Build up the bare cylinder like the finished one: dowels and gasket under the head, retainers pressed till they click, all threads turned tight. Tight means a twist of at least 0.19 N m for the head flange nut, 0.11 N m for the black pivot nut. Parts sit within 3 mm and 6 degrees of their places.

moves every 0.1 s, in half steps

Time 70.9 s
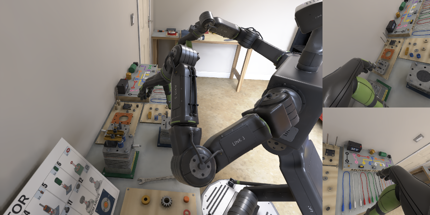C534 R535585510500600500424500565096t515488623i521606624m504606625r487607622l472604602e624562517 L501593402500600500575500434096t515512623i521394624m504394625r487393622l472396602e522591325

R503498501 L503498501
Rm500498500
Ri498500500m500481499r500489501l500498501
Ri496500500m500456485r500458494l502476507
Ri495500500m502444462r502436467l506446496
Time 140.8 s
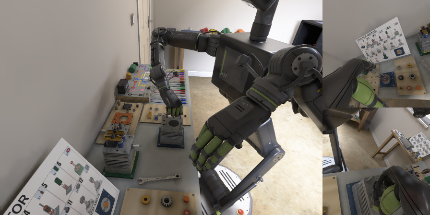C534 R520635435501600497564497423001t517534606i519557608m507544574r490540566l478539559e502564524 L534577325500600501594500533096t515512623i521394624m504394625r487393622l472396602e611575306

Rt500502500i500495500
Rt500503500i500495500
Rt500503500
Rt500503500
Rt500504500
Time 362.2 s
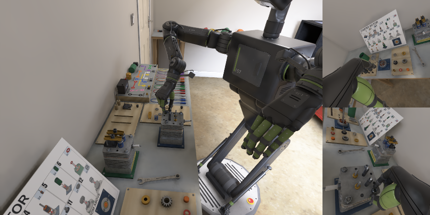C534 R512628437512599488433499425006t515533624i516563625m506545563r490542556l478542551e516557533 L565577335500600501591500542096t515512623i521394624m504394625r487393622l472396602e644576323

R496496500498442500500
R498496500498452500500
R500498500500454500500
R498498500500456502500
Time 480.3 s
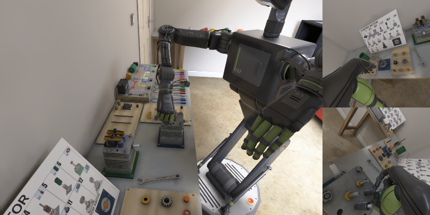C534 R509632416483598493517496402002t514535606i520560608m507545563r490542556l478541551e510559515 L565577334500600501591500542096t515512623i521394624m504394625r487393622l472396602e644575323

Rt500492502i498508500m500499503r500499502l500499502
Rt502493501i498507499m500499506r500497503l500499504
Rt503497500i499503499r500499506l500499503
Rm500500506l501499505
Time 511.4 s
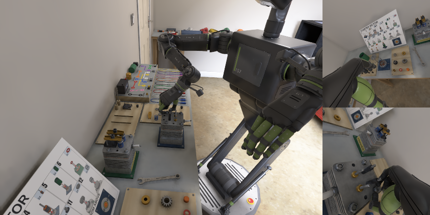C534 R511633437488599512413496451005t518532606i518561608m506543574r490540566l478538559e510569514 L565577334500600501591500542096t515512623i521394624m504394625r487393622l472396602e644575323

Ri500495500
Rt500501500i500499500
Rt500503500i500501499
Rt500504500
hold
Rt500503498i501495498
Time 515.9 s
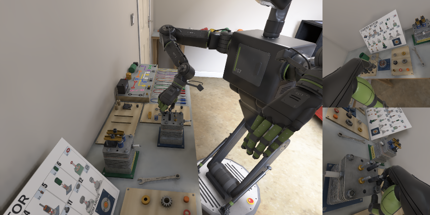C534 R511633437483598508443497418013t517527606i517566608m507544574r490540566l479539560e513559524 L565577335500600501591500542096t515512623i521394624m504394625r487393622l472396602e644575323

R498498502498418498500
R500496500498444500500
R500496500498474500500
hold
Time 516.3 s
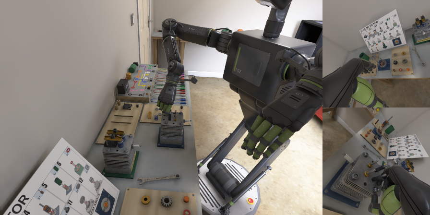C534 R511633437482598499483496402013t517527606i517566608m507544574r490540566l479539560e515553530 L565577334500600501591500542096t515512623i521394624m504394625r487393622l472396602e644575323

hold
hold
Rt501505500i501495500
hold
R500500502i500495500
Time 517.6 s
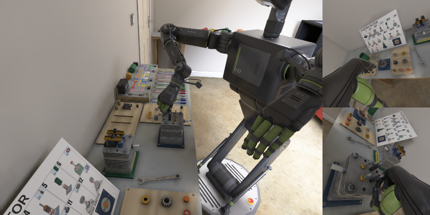C534 R511633437483598506446496416002t517535606i518560608m507544574r490540566l479539559e513559525 L565577334500600501591500542096t515512623i521394624m504394625r487393622l472396602e644575323

R502498504500534500500t505528478i507472476m500500497r500500497
R502498504500522500500t506529477i507472476m500500497r500500497l501501497
Ri507471476m500500497r500500497
Rm500500497r500500497l500500498
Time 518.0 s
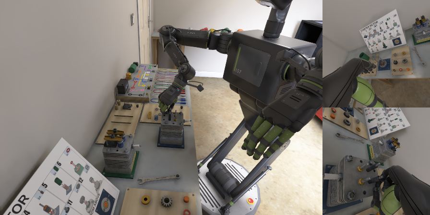C534 R511633437485598509433496426001t516536606i518560608m507544569r490540561l479540555e512561521 L565577334500600501591500542096t515512623i521394624m504394625r487393622l472396602e644575323

Rm500500497r500500497l500500498
Rt505523484i505476483
Rt502508496i502490496m500500501r500500501l500501500
Rt500499500i500501500l500500501
Rt500496500i500503500
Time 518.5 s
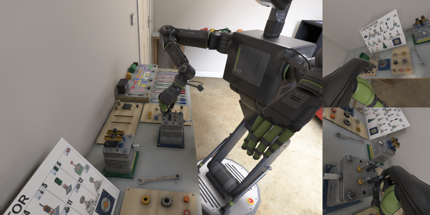C534 R511633437484598509433496426003t516535607i519561608m507544568r490540560l479540554e512560521 L565577334500600501591500542096t515512623i521394624m504394625r487393622l472396602e644575323

R500500504t500494501i499506500
Rt501492500i499507499m500500503r500500502l500500502
Rt501495499i499504499m500500504r500501503
Rt501498499i499501499m500500504r500501503
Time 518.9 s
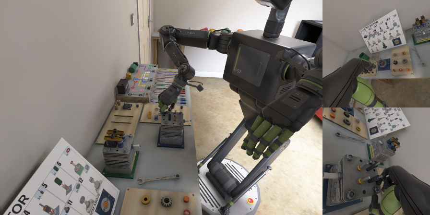C534 R511633437485598509433496426013t516527606i518567608m507544572r490540563l478540556e512560521 L565577334500600501591500542096t515512623i521394624m504394625r487393622l472396602e644575323

Rm500500503r500500502l500500502
Ri500499500r500500502
Rr500500502l500500502
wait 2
R502498502500528500500l501499501
R502498502498554500500
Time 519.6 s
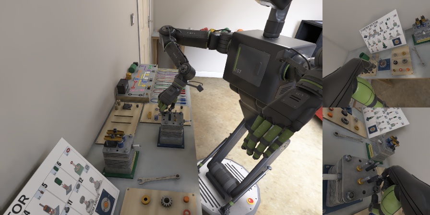C534 R511633437486598510427496432012t517528606i518566607m507543574r490541566l478540559e511561519 L565577335500600501591500542096t515512623i521394624m504394625r487393622l472396602e644575323

R504500500498556500500e488514440
R502500500500546500500
R502498502502526500500
hold
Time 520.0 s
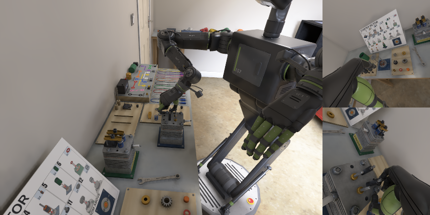C534 R512633437490599514409496459012t517528606i518566607m507543574r490541566l479539559e509564509 L565577334500600501591500542096t515512623i521394624m504394625r487393622l472396602e644575323

R500498504500502500500
hold
Rt500505500i500495500
hold
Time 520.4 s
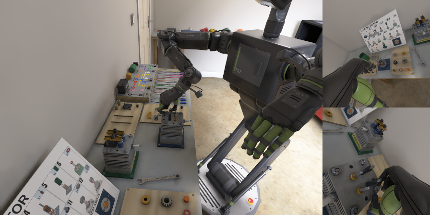C534 R511633437490599514408497460011t517529606i518565608m507543574r490541566l479539559e509564509 L565577335500600501591500542096t515512623i521394624m504394625r487393622l472396602e644575323

Rt501504500
Ri501495500
Rt501501500i501495500
Rt500502500i500500501
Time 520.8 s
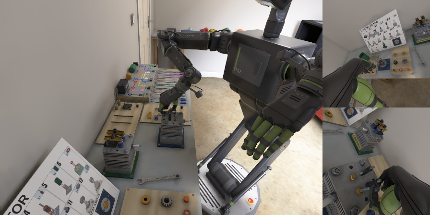C534 R511633437490599514409496460004t518533606i518560608m507543574r490541566l479539559e509564509 L565577334500600501591500542096t515512623i521394624m504394625r487393622l472396602e644575323

R502500504t500503500i500501500
Rt500503500
Rt500503500
Rt500504497i501493497
Rt502515490i504482489m500500498r500500498l500501498
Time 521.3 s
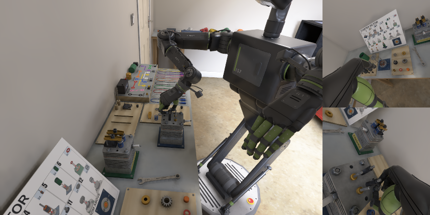C534 R511633437490599514409496460001t518536606i518560608m507544574r490541566l479539559e509564509 L565577334500600501591500542096t515512623i521394624m504394625r487393622l472396602e644575323

Rt504525481i506474480m500500497r500500497l500500497
Rt505528478i507473478m500500497l501500497
Rm500500497r500500497l501500498
R502498504500502500500i507472478m500500497r500500497l501501498
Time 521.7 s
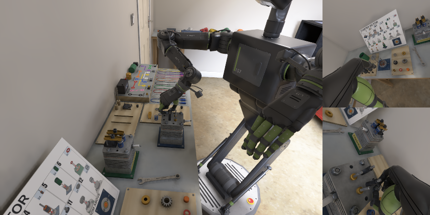C534 R512633437490599514408497460000t518537606i518560608m507544570r491540562l479539556e509564509 L565577334500600501591500542096t515512623i521394624m504394625r487393622l472396602e644575323

R502498504500516502500m500500497l500500498
R502500502500530502500m500500497r500500497l500500498
R502500502500536500500
R502500504498534500500m500500497r499500497l500501498
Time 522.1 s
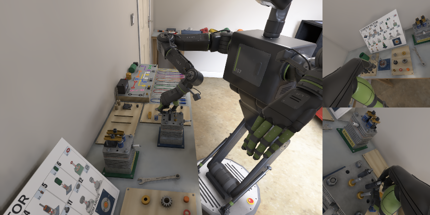C534 R512633437493599515402496480000t516537606i519560608m507544566r491540559l479540554e509566504 L565577334500600501591500542096t515512623i521394624m504394625r487393622l472396602e644575323

R502500504500522500500e499504478
hold
Rt507527477i507471477m500501498r500501499l500501499
hold
R500500506500504500500
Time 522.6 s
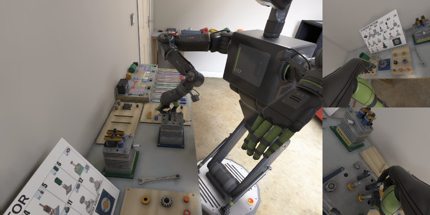C534 R512633437494599516401496486001t515537606i519561608m507545563r490541557l478541552e509566501 L565577334500600501591500542096t515512623i521394624m504394625r487393622l472396602e644575323

R500500506500510500500r500501499l500501499
R502500506500516500500
hold
Rr500501499
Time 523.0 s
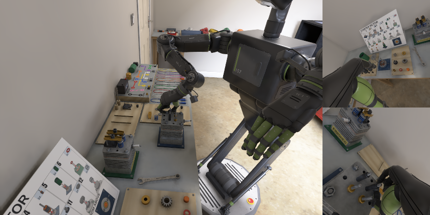C534 R512633437495599516400496492001t515537606i519561608m507545563r490542556l478542551e509567500 L565577334500600501591500542096t515512623i521394624m504394625r487393622l472396602e644575323

hold
hold
R500500506500508498500
R500500506500514498500
hold
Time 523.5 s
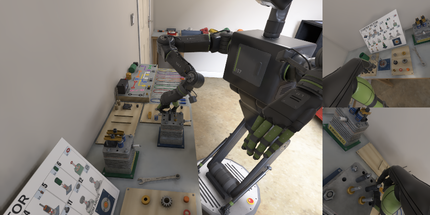C534 R512633437496599516400497497001t514537606i519561608m507545563r490543556l478542551e509568499 L565577334500600501591500542096t515512623i521394624m504394625r487393622l472396602e644575323

Rt509528476
hold
hold
R502500508500508500500e500494492
R502500506500514500500e499488484
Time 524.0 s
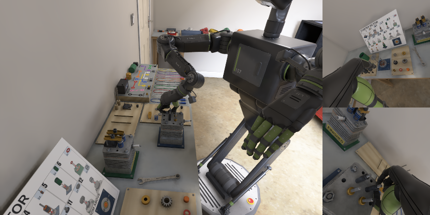C534 R512633437497599516400497500001t514537606i519561608m507545563r490543556l478542551e509567498 L565577334500600501591500542096t515512623i521394624m504394625r487393622l472396602e644575323

hold
hold
hold
R502500506500508500500i507471478
R502500506500514500500e500494488
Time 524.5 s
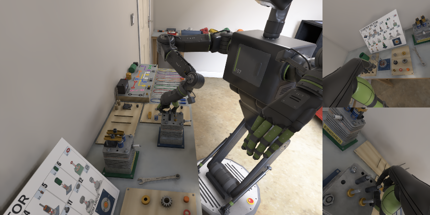C534 R512633437497599516400497504001t514537607i519561608m507545563r490543556l478542551e509566497 L565577334500600501591500542096t515512623i521394624m504394625r487393622l472396602e644575323

hold
hold
hold
Rt509523483i505477485
Rt503509495i501491496e500492496
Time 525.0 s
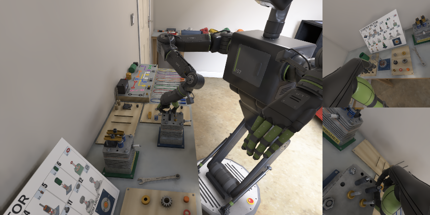C534 R512633437498599516400497508001t514537607i519561608m507545563r490543556l478542551e509565495 L565577334500600501591500542096t515512623i521394624m504394625r487393622l472396602e644575323

Rt500499500i500501500
R502500508t500497500i500503500
Rt500495500i499506500
Rt502489502i499508500m500499505r500500503l501498502
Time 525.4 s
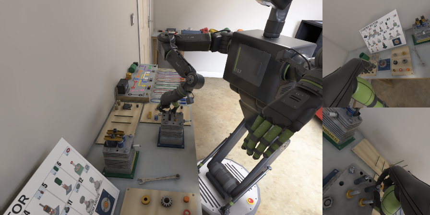C534 R512633437498599517400497508005t514534606i518564608m507545563r490543556l478542551e509564495 L565577335500600501591500542096t515512623i521394624m504394625r487393622l472396602e644575323

Rt503493501i499504500m500500506r500499504l500499503
Rt503496500i499500500m500500506r500498508l501498506
Ri500498500m499500506l501498506e500492494
Rt501500499m499499505r500499505l501499505
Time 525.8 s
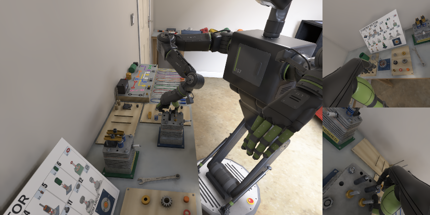C534 R512633437498599517400497509013t516527607i517567608m507544570r490541563l478539557e509563495 L565577334500600501591500542096t515512623i521394624m504394625r487393622l472396602e644575323

Rr500500503e502486492
Rm500500502
hold
hold
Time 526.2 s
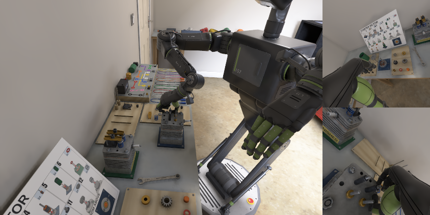C534 R512633437498599517400497509013t517528606i518567608m506543574r490540566l479539559e509561494 L565577334500600501591500542096t515512623i521394624m504394625r487393622l472396602e644575323

R500498502500462500500
R500498502500422500500e498474564
R500498504500406500500
R500498504500406500500e509474588
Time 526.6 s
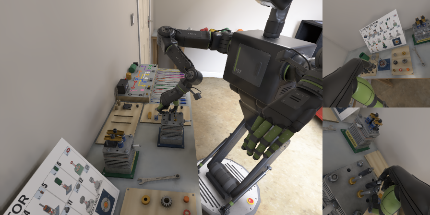C534 R512633437491598515407497463013t517528606i518566608m506544574r490540566l479539559e509558505 L565577334500600501591500542096t515512623i521394624m504394625r487393622l472396602e644575323

R500498504498408500500
R500498502498408500500e521478587
R498498502500420500500
R498498502498436500500e518496557
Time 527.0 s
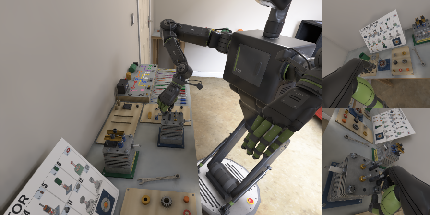C534 R511633437483598506449497414013t517528606i518566608m506544574r490540566l479539559e513552523 L565577335500600501591500542096t515512623i521394624m504394625r487393622l472396602e644575323

R500498500498464500500
Re502508512
R500498502
hold
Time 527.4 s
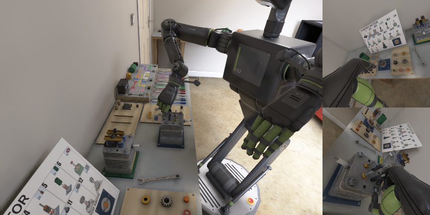C534 R511633437482598503464496407013t517528606i518566608m506544574r490540566l479539559e514554527 L565577334500600501591500542096t515512623i521394624m504394625r487393622l472396602e644575323

Rt501505500i501495500
hold
R502500502i500495500
Rt500502500i500495500
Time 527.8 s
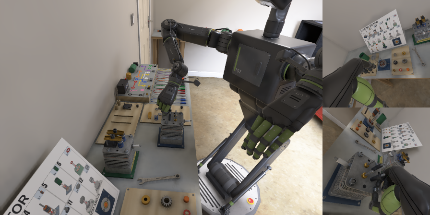C534 R511633437482598503463496407006t518532606i518562608m506544574r490540566l479539559e514554527 L565577334500600501591500542096t515512623i521394624m504394625r487393622l472396602e644575323

Ri500495500
Rt500501500i500495500
Rt500503500
R502500504500510498500t500504500i500499499
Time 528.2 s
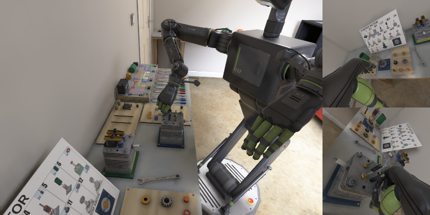C534 R511633436482598503463496407003t518533606i518559609m506544574r490540566l479539559e514554527 L565577334500600501591500542096t515512623i521394624m504394625r487393622l472396602e644575323

R500502506500520498500i500500499
R500502506500524500500t501504497i502493496
R500500506500524502500t502516490i504481488m500500497r500500497l500500498
R500500504500514500500t504525482i507472479
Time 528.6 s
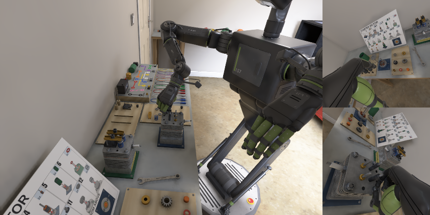C534 R510633437483598505449496414001t518535606i519560609m506544574r490540566l479539559e513556525 L565577334500600501591500542096t515512623i521394624m504394625r487393622l472396602e644575323

R502500504500504500500t505528478i507470475m500500497l501500497
Rt505529477m500500497r500500497
Ri508470474m500500497l501501498
Rm500500497r500500497l500500498
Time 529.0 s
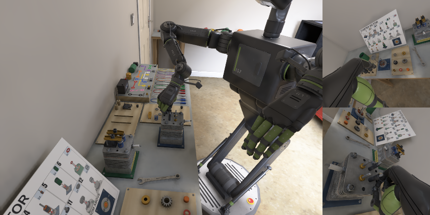C534 R511633437483598506447496415001t517536606i518560609m506544569r490540562l480540556e513556525 L565577334500600501591500542096t515512623i521394624m504394625r487393622l472396602e644575323

R498500504m500500497r500500497l500500498
R496500504
R494502506m500500497r499501497l500500498
hold
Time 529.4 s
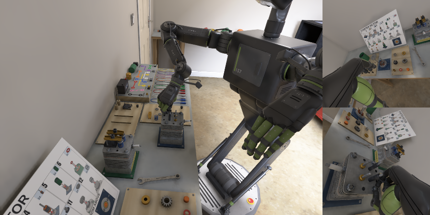C534 R511633437483598505447496415001t517537606i518560609m506544566r490541558l479540553e513556525 L565577334500600501591500542096t515512623i521394624m504394625r487393622l472396602e644575323

Rm500500497l500501498
hold
Rm500501498r500501499l500501499
R494500506
R494500504t504522484i506474481
R498500502t501508495i502490495
R502500500t500499500i500501500m500499501r500499500
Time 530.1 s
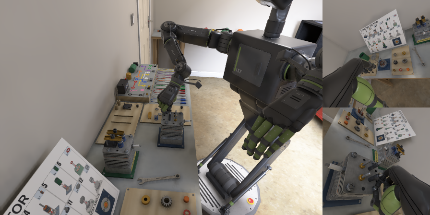C534 R510633437483598506447496415001t517536606i518560609m506545563r490542557l479541551e513556525 L565577334500600501591500542096t515512623i521394624m504394625r487393622l472396602e644575323

R504502500t500497500i500504500
R506500500t500491501i499509500m500499503r500499503l500499502
Rt500492502i499506500m500500506r500499505l501499504
Rt500495500i499503500m500500506r500500507l501498505
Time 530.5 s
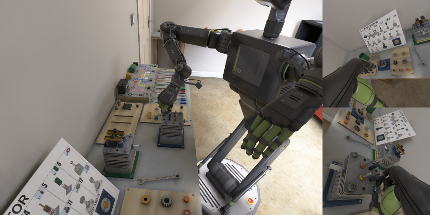C534 R511633437483598506447496415011t517529607i517566608m506544566r490540559l478540553e513557525 L565577335500600501591500542096t515512623i521394624m504394625r487393622l472396602e644575323

Rm500500506r500500505l501499505
Rm500500505r500500504l501499504
Rm500500504
hold
